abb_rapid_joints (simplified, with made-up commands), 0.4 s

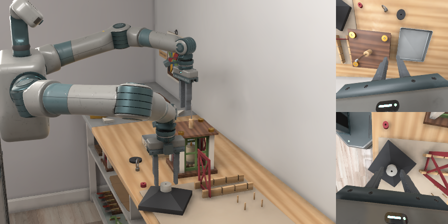R joints 105 51 -124 118 -92 67 155, 520 -294 92, 0 0 -100, 100 0 0, 60. L joints 103 18 -101 74 104 -87 -111, 709 88 245, 0 0 -100, -25 97 0, 32. Torso joints 734. Base. Camera 89 -1940 918, 25 92 -31, 97 -26 -1
T_ROB_R: MoveAbsJ [105.2,51.4,-123.6,118.5,-92.1,66.6,154.6], v10, fine, tool0;
T_ROB_R: g_MoveTo 60.3;
T_ROB_L: MoveAbsJ [103.0,18.2,-101.1,73.7,103.5,-86.5,-111.5], v10, fine, tool0;
T_ROB_L: g_MoveTo 31.6;
Set_torso [733.8];
Set_base [0.0,0.0,0.0];

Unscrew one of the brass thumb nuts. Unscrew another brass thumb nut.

T_ROB_R: MoveAbsJ [109.9,43.3,-119.1,114.1,-82.8,70.9,158.7], v200, fine, tool0;
T_ROB_L: MoveAbsJ [103.0,18.2,-101.1,73.6,103.5,-86.5,-111.5], v10, fine, tool0;
Set_base [-0.2,0.0,0.0];
